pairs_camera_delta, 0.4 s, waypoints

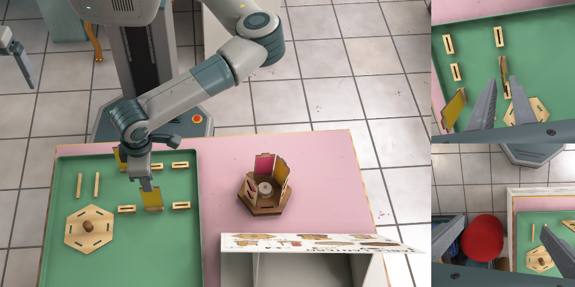R -523 -158 1199, 1 55 83, 99 9 -7, 128. L -170 97 1207, 1 55 83, 7 83 -55, 22. Base. Camera 2055, -1 -55 -83

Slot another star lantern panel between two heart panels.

R: position x=+0 y=+0 z=+0 | L: position x=+2 y=+23 z=+37 | base forward=+0 left=+0 turn_left=+0.0
